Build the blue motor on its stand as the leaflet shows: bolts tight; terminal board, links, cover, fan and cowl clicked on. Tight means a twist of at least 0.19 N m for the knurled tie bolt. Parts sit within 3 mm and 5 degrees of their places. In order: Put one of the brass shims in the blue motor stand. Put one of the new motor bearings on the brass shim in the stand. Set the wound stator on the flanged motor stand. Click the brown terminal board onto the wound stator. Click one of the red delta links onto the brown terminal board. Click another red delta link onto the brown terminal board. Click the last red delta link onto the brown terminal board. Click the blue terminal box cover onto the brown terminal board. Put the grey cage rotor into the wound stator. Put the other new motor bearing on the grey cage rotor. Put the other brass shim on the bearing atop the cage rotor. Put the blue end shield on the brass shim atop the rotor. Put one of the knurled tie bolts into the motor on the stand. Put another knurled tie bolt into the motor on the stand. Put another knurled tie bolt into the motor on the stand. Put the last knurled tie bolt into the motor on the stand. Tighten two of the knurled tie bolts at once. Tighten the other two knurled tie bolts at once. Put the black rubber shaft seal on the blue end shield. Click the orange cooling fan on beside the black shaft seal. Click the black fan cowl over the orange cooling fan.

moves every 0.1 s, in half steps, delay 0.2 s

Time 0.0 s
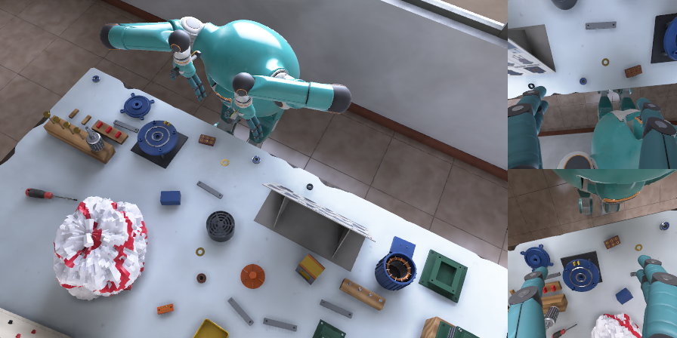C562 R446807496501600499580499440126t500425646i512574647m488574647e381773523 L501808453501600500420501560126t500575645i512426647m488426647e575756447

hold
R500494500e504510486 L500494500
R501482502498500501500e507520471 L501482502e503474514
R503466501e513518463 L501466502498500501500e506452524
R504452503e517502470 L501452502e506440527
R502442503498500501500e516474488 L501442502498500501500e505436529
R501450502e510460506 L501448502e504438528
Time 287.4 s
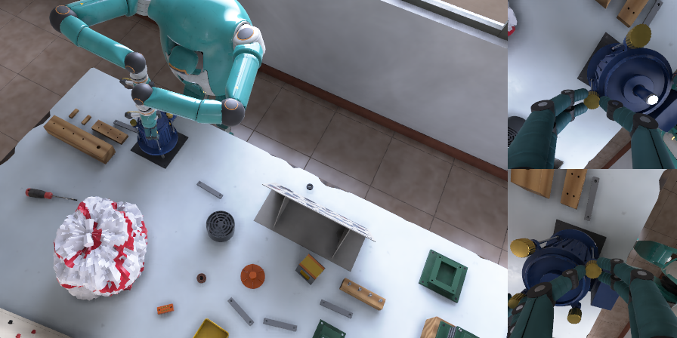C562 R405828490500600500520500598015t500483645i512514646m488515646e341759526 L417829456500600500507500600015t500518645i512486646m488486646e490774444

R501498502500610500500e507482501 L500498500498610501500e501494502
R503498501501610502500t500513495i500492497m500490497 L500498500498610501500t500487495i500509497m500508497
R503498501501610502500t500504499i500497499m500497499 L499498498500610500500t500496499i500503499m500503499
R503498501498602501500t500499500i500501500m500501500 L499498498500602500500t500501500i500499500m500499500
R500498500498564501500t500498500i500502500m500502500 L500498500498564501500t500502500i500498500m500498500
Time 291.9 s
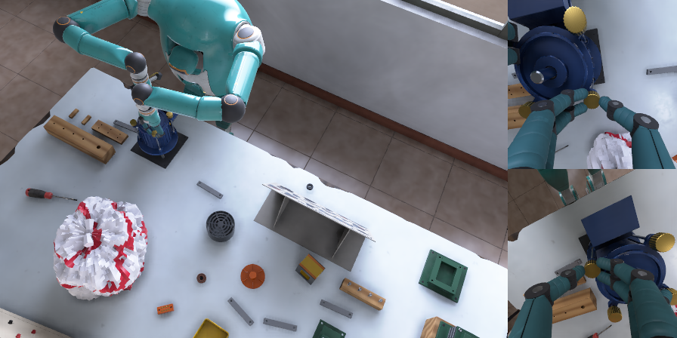C562 R405828490500600500558500418016t500481645i512514646m488514646e340770525 L417829456500600500568500427015t500518645i512486646m488486646e491770444

R502500499500610500500t500516494i500490496m500488495 L500498500499610503500
R502498499497610499500e500486500 L498498501498610501500
R502498499498610501500 L498498501498610501500e496498500
R502498499498610501500t500515494 L500498500500612500500
R502498499498610501500 L500498500498612501500
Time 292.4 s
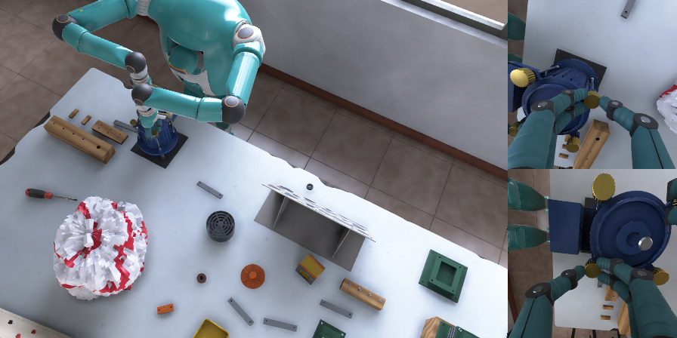C562 R405828490500600500459500409015t500482645i512514646m488514646e340767525 L417829456500600500472500404015t500518645i512486646m488486646e491772444

R500498500497612499500 L501498502498610501500
R500498500498610501500 L501498502498610501500
R500498500498610501500e503486501 L501498502500610500500
R500500500498610501500 L501498502500610500500
R500498500500610500500 L500498500498610501500
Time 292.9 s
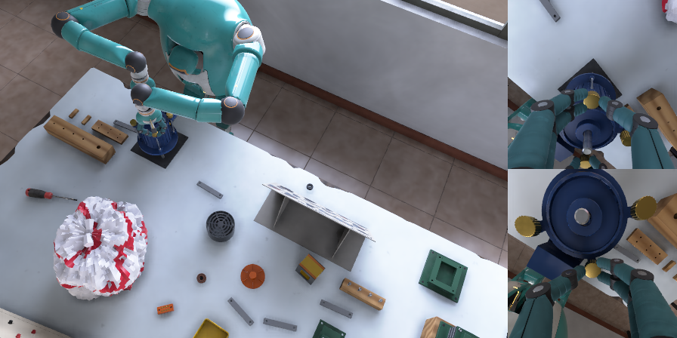C562 R406828490499600500401499490015t500482645i512514646m488514646e340765525 L417829456501600500403501477015t500518645i512486646m488486646e490772444

R500498500500612500500e503486501 L500498500498612501500
R500500500498610501500 L502498499498610501500
R500498500498610501500 L502498499501610502500
R500498500500610500500 L502498499500610500500
R500498500500610500500e503484501 L502498499498610501500
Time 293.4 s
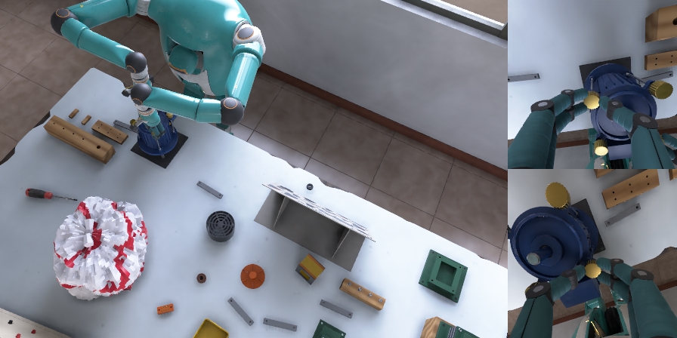C562 R406828490499600500441500581015t500482645i512514646m488514646e341762526 L417829456501600500431501572015t500518645i512486646m488486646e490774444

R500498500498610501500 L502498499498610501500
R501498502498612501500 L502498499500610500500
R501498502500612500500 L499498498500610500500
R500498500500610500500e505484502 L501498497498610501500e503496501
R500498500500610500500 L502498499499612503500
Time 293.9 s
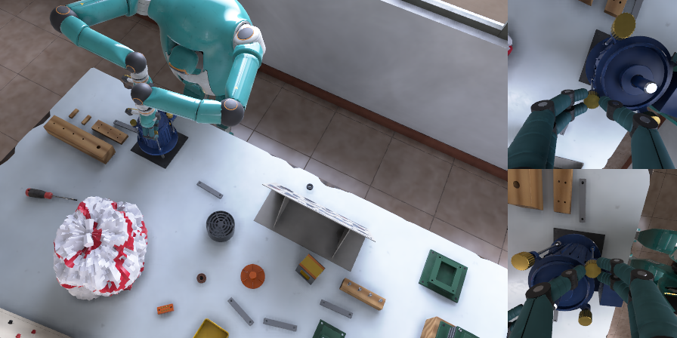C562 R406828490499600500540501592015t500482645i512514646m488514646e341759526 L417829456501600500528500596015t500518645i512486646m488486646e490775444

R501498502500610500500t500511496i500492497m500491497 L499498498500612500500t500487495i500507497m500509497
R501498502500610500500t500504499i500497499m500497499 L499498498500610500500t500496499i500503499m500503499
R501498502498602501500t500499500i500501500m500501500 L499498498498602501500t500501500i500499500m500499500
R500498500500564500500t500498500i500502500m500502500 L499498498498564501500t500502500i500498500m500498500
R500500500500516500500t500497500i500504500m500503500e502492499 L500498500500516500500t500503500i500497500m500496500
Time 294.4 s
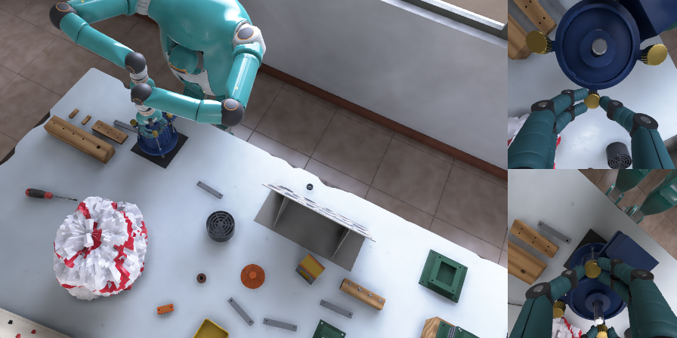C562 R406828490500600500599500511016t500481645i512514646m488514646e342756526 L417829456501600500597499524016t500518646i512486646m488486646e490775444

R500500500500458500500m500503500 L500500500502456499500t500503500i500496500m500496500
R500500500500412500500 L500500500502412499500
R500498500502392499500i500503500m500504500 L500498500500394500500i500496500m500497500e501490502
R500500500502390499500i500503500 L500500500500390500500m500497500
R500500500500390500500i500503500m500503500 L500500500500390500500
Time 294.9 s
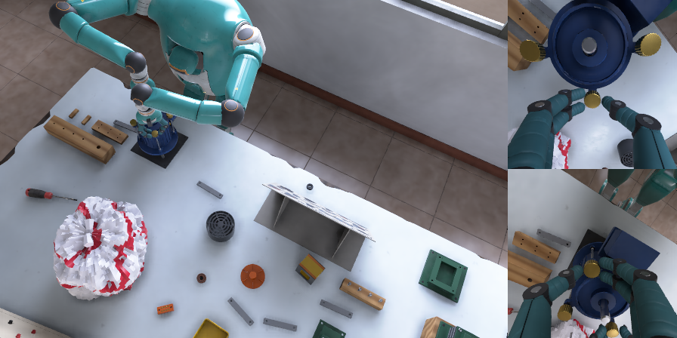C562 R406828490500600500599500517023t500478645i512518646m488518646e342756526 L417829456501600500596499529024t500523646i512481646m488481646e490776444

R500502500500390500500 L500502500502390499500
R500500500500390500500t500499500 L500500500502390499500i500499500
R500500500500390500500e501506497 L500500500500390500500
R500500500500390500500 L500500500500390500500
R500498500502390499500 L500498500502390499500
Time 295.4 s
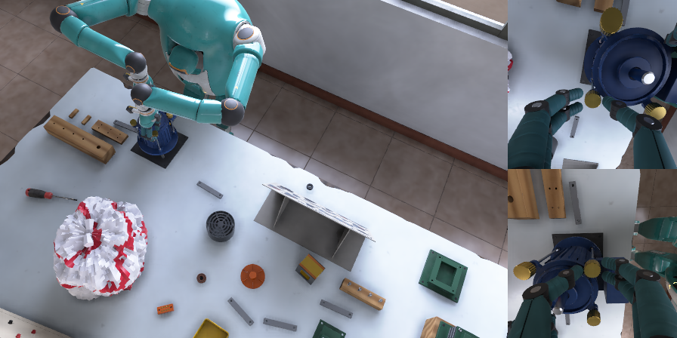C562 R406828490499600500535500594027t500478645i512521646m488521646e341760526 L417829456501600500523500597027t500523646i512479646m488479646e490774444

R500498500503390501500 L500498500502390499500
R500500500500390500500 L500500500500390500500
R502500499500390500500e498506501 L500500500500390500500e501490502
R500500500500390500500 L500498500502390499500
R500500500502390499500 L500498500502390499500
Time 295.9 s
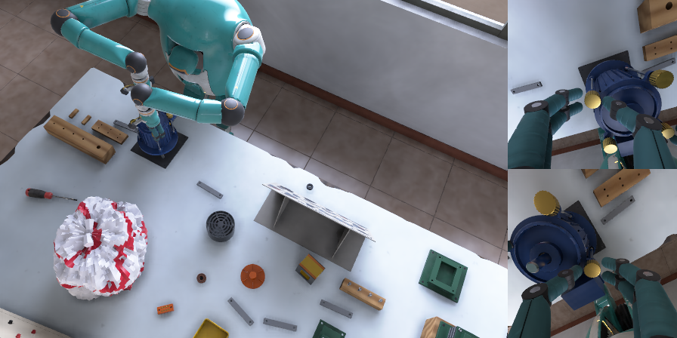C562 R406828490499600500437499578028t500477645i512521646m488522646e341763525 L417829456501600500427500569028t500523646i512478646m488479646e490774444

R498502501502390499500 L501504502502390499500
R500500500500390500500 L500500500502390499500
R500500500500390500500e500504500 L500498500502390499500
R500500500502390499500 L500500500499390498500
R500498500502390499500 L500500500499390498500
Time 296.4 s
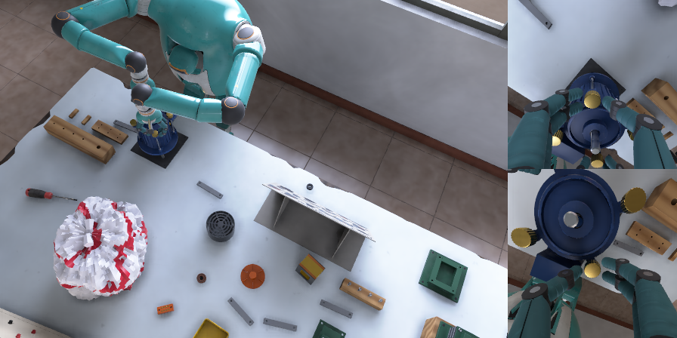C562 R406828490499600499401499484028t500477645i512521646m488522646e340766525 L417829456500600501404500472028t500523646i512478646m488479646e491772444

R500500500500390500500 L500500500502390499500
R500500500500390500500 L500500500502390499500
R500500500502390499500e499504498 L500500500502390499500
R500500500502390499500t500504500i500497500m500496500 L500500500500390500500t500495499i500504500m500504500e500488500
R500500500500390500500t500505500i500496500m500495500 L500500500500390500500t500494499i500505500
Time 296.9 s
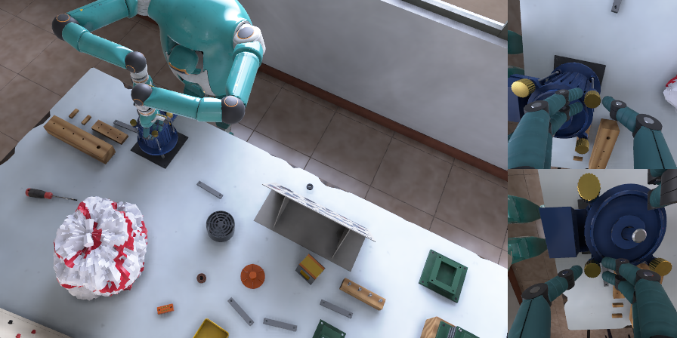C562 R406828490500600499464499407028t500477645i512521646m488522646e340768525 L417829456500600500476500403028t500523646i512478646m488479646e491771444

R502498499500390500500 L500496500500390500500m500504500
R500502500502390499500t500499500i500496500m500495500 L500502500502390499500t500500501i500505500m500504500
R499500498502398499500t500499500i500496500m500495500 L500500500502398499500t500501500i500505500m500504500
R499500498500436500500 L498500501502436499500m500504500
Rt500504499i500499500m500499499 Lt500492497i500503499m500503499
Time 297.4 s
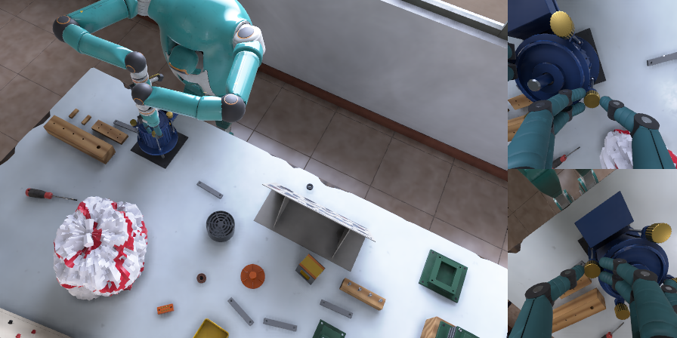C562 R406828490500600500562500422020t500480646i512518646m488517646e340770525 L417829456500600499572500430020t500519646i512483646m488483646e491769444

R501500502t500510496i500496498m500495497 L500500500500496500500t500485495i500506497m500507497
Rt500514495i500493497m500492496
R501500502500500500500t500512496m500492497 L500498500i500507497m500507497
R503498501500508500500t500514495i500492497m500490497 L500498500500508500500t500485494i500510496m500509496
R503498501500546500500t500515494i500491496m500489496 L498498501500548500500t500484494i500512496m500511496
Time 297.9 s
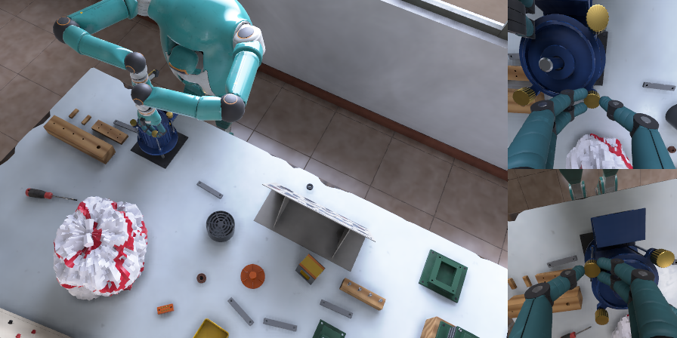C562 R405828490500600500582500442016t500481645i512514646m488514646e340771525 L417829456501600500589499454016t500518645i512485646m488485646e490769444

R503498501500588500500i500490497m500488496e503488501 L498498501499588503500t500485494i500510496m500509496
R503498501500608500500 L498498501499606503500t500487495i500509497m500508497
R503498501498610501500t500515494i500491497 L498498501498612501500t500485494i500510496m500509497
R503498501498612501500 L498498501500612500500t500484493i500511496m500510496
R503498501500612500500e500486500 L500498500500610500500t500483493m500511496
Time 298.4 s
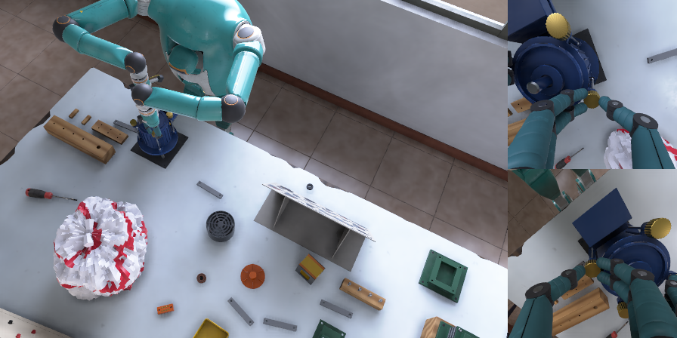C562 R405828490500600500540500408015t500481645i512514646m488514646e340769525 L417829456500600500552500414015t500518645i512485646m488486646e491770444

R502498499500612500500 L500498500498610501500
R502498499498612501500 L501498502498610501500i500512495
R502498499498612501500 L501498502498610501500
R502498499498612501500e501488502 L501498502500612500500
R502498499500610500500 L501498502500612500500
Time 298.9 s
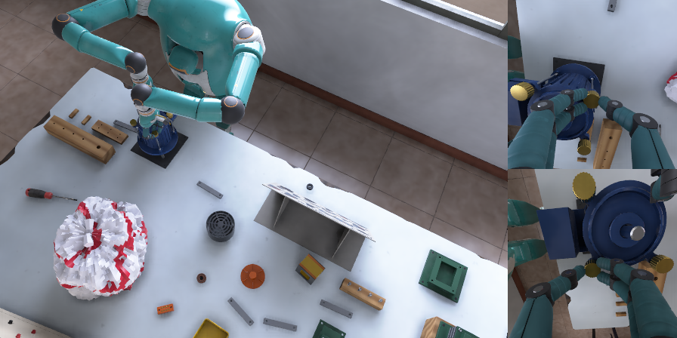C562 R405828490499600500441500419015t500482645i512514646m488514646e340767525 L417829456501600500452500412015t500517645i512485646m488486646e490772444

R502498499500610500500 L501498502498610501500
R500498500498610501500e501486502 L501498502498610501500
R500498500498612501500 L502498499500610500500
R500498500498610501500 L502498499500610500500
R500498500500610500500 L502498499498610501500e502494499
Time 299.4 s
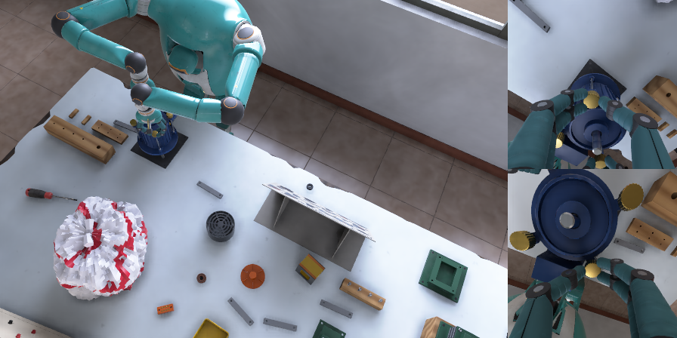C562 R406828490500600500402500521015t500482645i512514646m488514646e341764526 L417829456501600500400501508015t500518645i512485646m488486646e490773444

R500498500500610500500e503484501 L502498499498610501500
R500498500498612501500 L502498499498610501500
R500498500499610503500 L502498499500610500500
R500498500501610502500 L502498499500610500500
R500498500500610500500e504484503 L501498497498610501500
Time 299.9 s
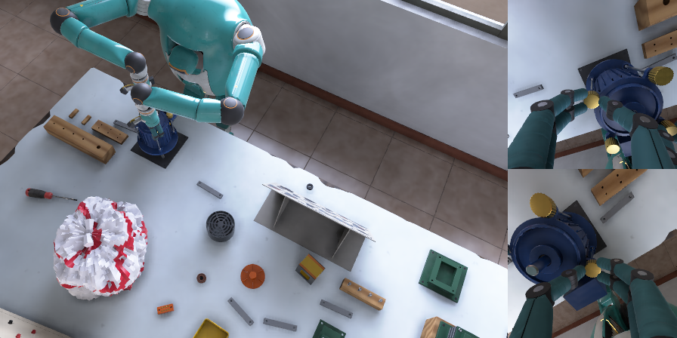C562 R406828490500600500459500591015t500482645i512514646m488514646e341761526 L417829456501600499448501585015t500518645i512485646m488486646e490773444

R500498500498610501500 L501496497498610501500
R500498500498610501500 L499496498498610501500
R500498500500610500500 L499498498500610500500
R499498503500610500500 L499498498500610500500
R501498502500610500500t500511496i500492497m500491497e504480503 L499496498498610501500t500487495i500509497m500508497
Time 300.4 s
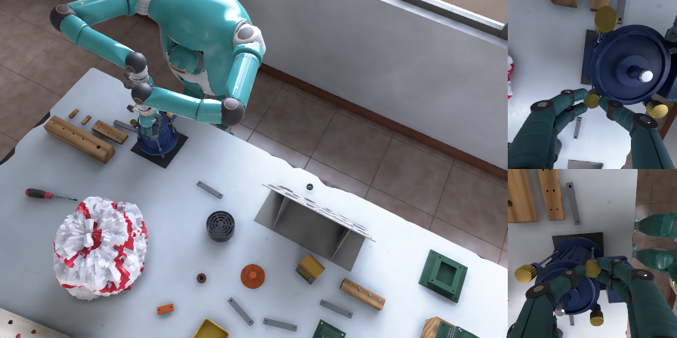C562 R406828490500600500558500581015t500482645i512514646m488514646e342758526 L417829456500600499547501588015t500518645i512485646m488486646e490774444

R501498502500610500500t500504499i500497499m500497499 L499496498498610501500t500496498i500503499m500503499
R501498502500604500500t500499500i500501500m500501500 L499496498500602500500t500501500i500499500m500499500
R500498500501564502500t500498500i500502500m500502500 L499498498500564500500t500502500i500498500m500498500
R500500500501514502500t500497500i500504500m500503500 L500498500500514500500t500503500i500497500m500496500
R500500500500458500500i500504500m500503500 L500500500500456500500t500503500i500496500m500496500
